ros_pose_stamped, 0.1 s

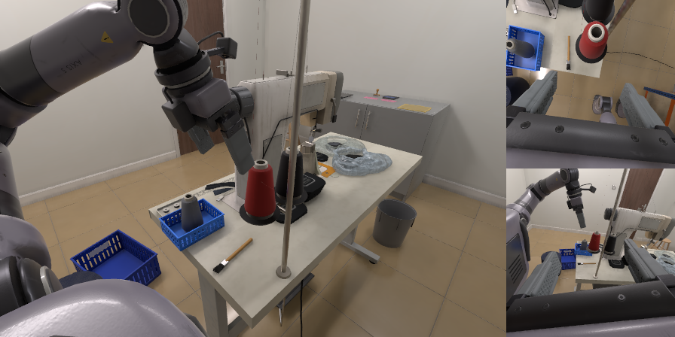R 326 -78 463, 10 99 -7, 93 -7 35, 94. L 339 366 367, 38 1 -93, 1 -100 -1, 94. Camera 121 66 529, 61 64 -46, 72 -69 0
right_pose: {position: {x: 0.3258, y: -0.0781, z: 0.4628}, orientation: {x: -0.448, y: -0.578, z: -0.580, w: 0.359}}
right_gripper: {position: 0.0940}
left_pose: {position: {x: 0.3394, y: 0.3664, z: 0.3669}, orientation: {x: -0.981, y: -0.006, z: -0.193, w: 0.004}}
left_gripper: {position: 0.0940}

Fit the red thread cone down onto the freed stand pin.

right_pose: {position: {x: 0.3259, y: -0.0780, z: 0.4628}, orientation: {x: -0.448, y: -0.578, z: -0.580, w: 0.359}}
left_pose: {position: {x: 0.3311, y: 0.3662, z: 0.3700}, orientation: {x: -0.982, y: -0.007, z: -0.191, w: 0.001}}
